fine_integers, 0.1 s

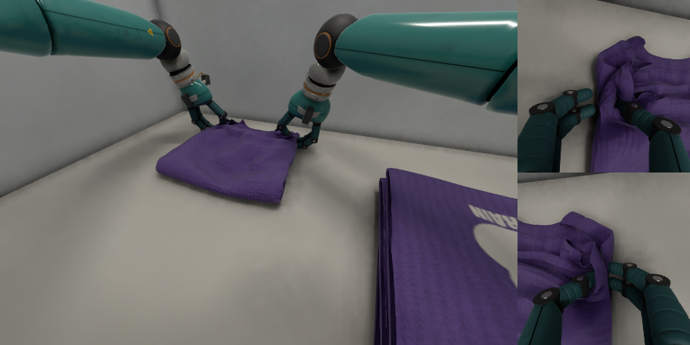R 634 -8 21, 32 18 -93, -5 -98 -21, 9, tips 0 -14 142, 12 13 145, -12 12 144. L 678 237 22, 26 -26 -93, -22 -95 21, 29, tips 0 25 146, 12 -23 147, -12 -18 145. Base. Head 10 38. Camera 193 15 246, 78 14 -62, 17 -99 0
63354,-814,2084,-29038,1173,-4713,860,0,-1363,14234,1151,1258,14454,-1152,1157,14417,67751,23721,2181,28589,-2728,4248,2909,0,2550,14576,1151,-2293,14651,-1152,-1845,14452,0,0,0,1728,6648

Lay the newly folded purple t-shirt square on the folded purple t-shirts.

63426,-809,1831,-29041,1173,-4703,1506,0,-1820,14451,1152,1398,14583,-1151,1398,14540,67721,23896,1855,28614,-2722,4225,3774,0,2690,14585,1152,-2269,14651,-1151,-3330,14862,7,3,1,1728,6649
